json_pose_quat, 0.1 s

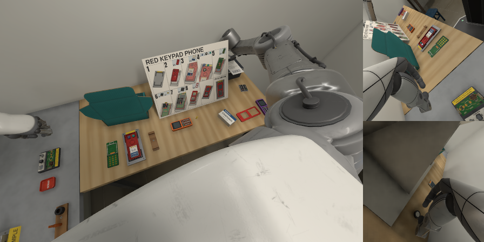R 673 -508 828, 23 -1 -97, 8 100 0, 12, tips 16 31 122, 18 70 124, 7 47 80, -11 44 71. L 562 338 958, 29 19 -94, 16 96 24, 2, tips 17 -37 122, 19 -64 124, 7 -47 81, -11 -43 71. Base. Head -29 60. Camera 114 -33 1443, 43 -24 -87, -48 -87 0
{"right": {"position": [0.673, -0.508, 0.828], "rotation": [0.114, 0.042, 0.993, -0.002], "gripper": 0.012, "thumb": [0.016, 0.031, 0.122], "index": [0.018, 0.070, 0.124], "middle": [0.007, 0.047, 0.080], "ring": [-0.011, 0.044, 0.071]}, "left": {"position": [0.562, 0.338, 0.958], "rotation": [0.135, 0.094, 0.980, 0.108], "gripper": 0.002, "thumb": [0.017, -0.037, 0.122], "index": [0.019, -0.064, 0.124], "middle": [0.007, -0.047, 0.081], "ring": [-0.011, -0.043, 0.071]}, "base": [0.000, 0.000, 0.000], "head": [-0.506, 1.049]}

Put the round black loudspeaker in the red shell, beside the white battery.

{"right": {"position": [0.674, -0.507, 0.819], "rotation": [0.113, 0.042, 0.993, -0.006], "gripper": 0.011}, "left": {"thumb": [0.018, -0.038, 0.122]}}
